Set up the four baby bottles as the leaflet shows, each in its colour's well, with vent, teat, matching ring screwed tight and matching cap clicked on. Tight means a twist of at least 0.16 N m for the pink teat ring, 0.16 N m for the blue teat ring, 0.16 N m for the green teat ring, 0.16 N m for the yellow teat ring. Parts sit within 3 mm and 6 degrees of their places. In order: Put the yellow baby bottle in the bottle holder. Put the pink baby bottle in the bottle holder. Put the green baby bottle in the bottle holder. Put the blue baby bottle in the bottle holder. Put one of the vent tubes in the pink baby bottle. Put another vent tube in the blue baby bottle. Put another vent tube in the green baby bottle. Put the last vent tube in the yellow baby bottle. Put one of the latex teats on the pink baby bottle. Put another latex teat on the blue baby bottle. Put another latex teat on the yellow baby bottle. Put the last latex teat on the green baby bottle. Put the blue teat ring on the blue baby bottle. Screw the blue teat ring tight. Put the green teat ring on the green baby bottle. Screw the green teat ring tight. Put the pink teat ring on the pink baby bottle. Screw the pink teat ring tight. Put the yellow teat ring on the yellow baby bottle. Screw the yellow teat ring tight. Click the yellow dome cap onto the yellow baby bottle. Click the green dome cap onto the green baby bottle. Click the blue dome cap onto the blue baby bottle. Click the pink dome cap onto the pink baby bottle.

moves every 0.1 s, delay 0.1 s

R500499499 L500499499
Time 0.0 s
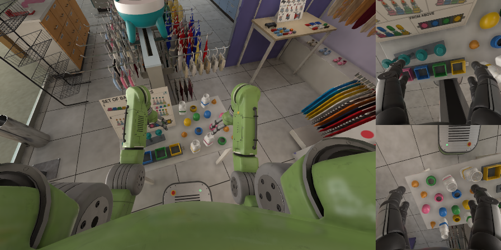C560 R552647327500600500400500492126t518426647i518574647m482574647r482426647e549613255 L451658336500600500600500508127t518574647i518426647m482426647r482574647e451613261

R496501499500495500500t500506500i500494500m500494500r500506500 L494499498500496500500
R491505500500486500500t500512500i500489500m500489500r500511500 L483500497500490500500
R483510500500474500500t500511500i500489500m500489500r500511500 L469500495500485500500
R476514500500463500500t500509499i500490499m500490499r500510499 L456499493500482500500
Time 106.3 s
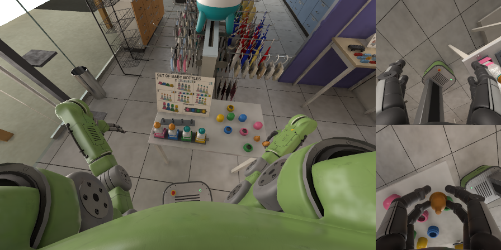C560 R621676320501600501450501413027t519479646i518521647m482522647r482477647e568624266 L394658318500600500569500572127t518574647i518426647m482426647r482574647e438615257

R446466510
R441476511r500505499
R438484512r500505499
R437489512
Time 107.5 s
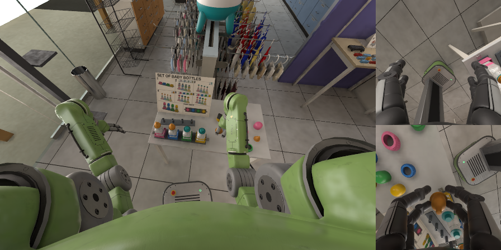C560 R545666336501600500450500413027t519479646i518521647m482522647r482478647e548624261 L394658318500600500569500572127t518574647i518426647m482426647r482574647e438615257

R450503509
R461507507
R474508504m500493498
R488507501
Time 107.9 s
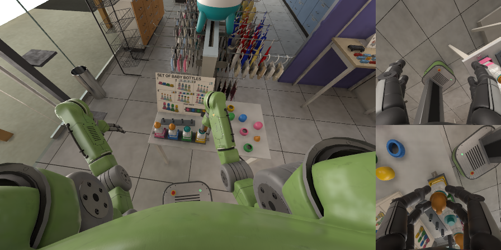C560 R528668339501600500450500413027t519479646i518521647m482523647r482478647e545625266 L395658318500600500569500572127t518574647i518426647m482426647r482574647e438615257

R497505500r500506499
hold
Rm500493498
R501499499r500507498
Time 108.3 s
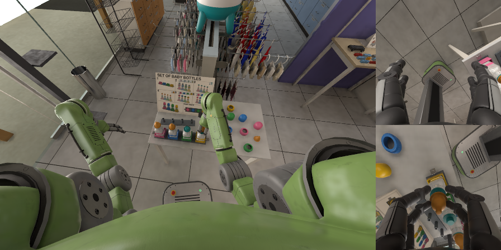C560 R527670339500600500450500413027t519479646i518521647m482522647r482478647e545626267 L394658318500600500569500572127t518574647i518426647m482426647r482574647e438615257

Rm500493498
R501501499
R501505499
R501508499
R501510499
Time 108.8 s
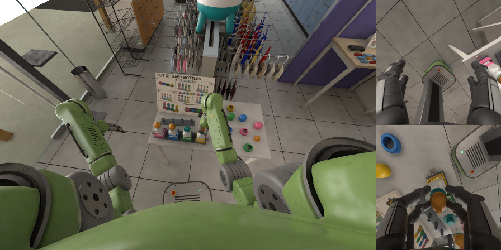C560 R527671339500600500450500413027t519479646i518521647m482522647r482478647e545627266 L395658318500600500569500572127t518574647i518426647m482426647r482574647e438615257

R501509499m500492498
R500508499r500507498
R500505499
hold
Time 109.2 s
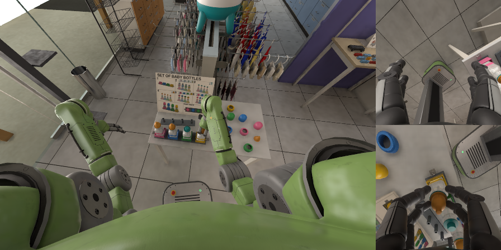C560 R527675339500600500450500413027t519479646i518521647m482522647r482478647e545629266 L394658318500600500569500572127t518574647i518426647m482426647r482574647e438615257

hold
hold
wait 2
R501500499
Rr500508498
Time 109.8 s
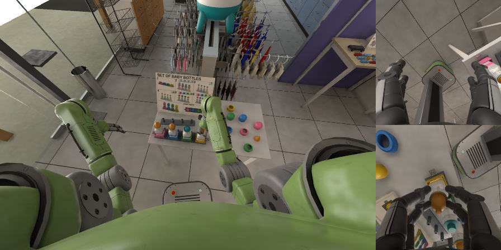C560 R527676339500600500450500413027t519479646i518521647m482522647r482478647e545629266 L394658318500600500569500572127t518574647i518426647m482426647r482574647e438615257

hold
Rr500508497
hold
R501499499t500497500i500503500m500495498r500505498
Rt500491500i500509500m500502498r500498498
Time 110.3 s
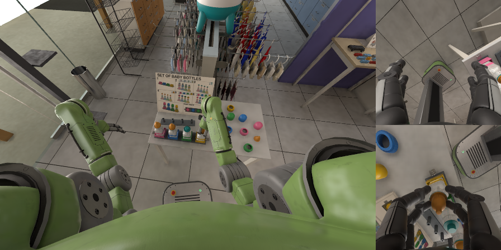C560 R527676339500600500450500413028t519478646i518522647m482522647r482478646e545629266 L394658318500600500569500572127t518574647i518426647m482426647r482574647e438615257

R501498499t500490500i500510500m500506498r500494498
Rm500507499r500493499
Rm500507501r500493501
Rm500506502r500495502
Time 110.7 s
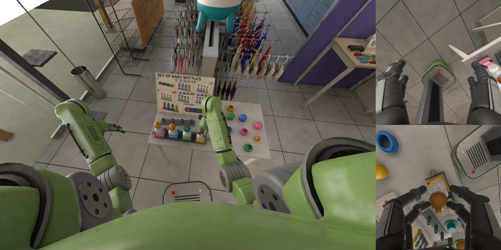C560 R527675339500600500450500413046t519468646i518531647m482527645r482472645e545629266 L394658318500600500569500572127t518574647i518426647m482426647r482574647e438615257

hold
R500498499t500497500i500503500m500504501r500496501
R501490499m500504500r500496500
R505481498i500503500m500503500
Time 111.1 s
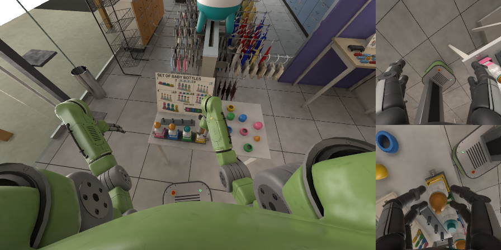C560 R527674339500600500450500413050t519467646i518533647m482533647r482468647e545628266 L394658318500600500569500572127t518574647i518426647m482426647r482574647e438615257

R521479495
R538482492
R551488491
R558494492
